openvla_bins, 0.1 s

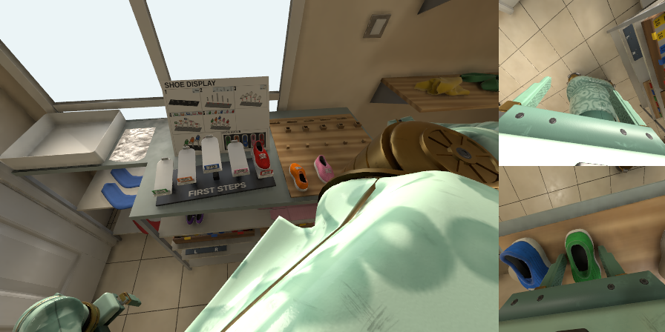R 462 28 725, 0 65 76, -99 8 -7, 60. L -354 415 488, 0 65 76, 65 -58 50, 110. Base. Head -50 49. Camera 1409, 0 -65 -76

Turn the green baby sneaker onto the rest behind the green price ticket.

128 128 128 128 128 128 139 128 128 128 128 128 128 255 128 128 128 128 128
